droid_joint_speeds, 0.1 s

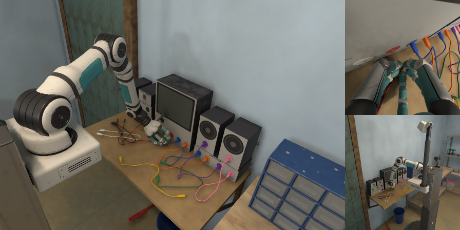R joints -22 68 95 96 -45 83, 627 38 30, 40 -60 -70, -91 -34 -22, 15, tips 0 -16 147, 15 -5 146, 10 13 147, -8 13 146, -15 -6 146. Torso joints 894. Base. Camera -96 -623 853, 63 55 -55, 69 -72 7

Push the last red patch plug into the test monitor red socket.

[0.00, 0.09, -0.06, -0.03, 0.00, 0.04, 0.90, 0.000, 0.000, 0.000, 0.000, 0.000, 0.000, 0.000, 0.000, 0.000, 0.000, 0.000, 0.000, 0.000, 0.000, 0.000, -0.001, 0.000, 0.000, 0.00]
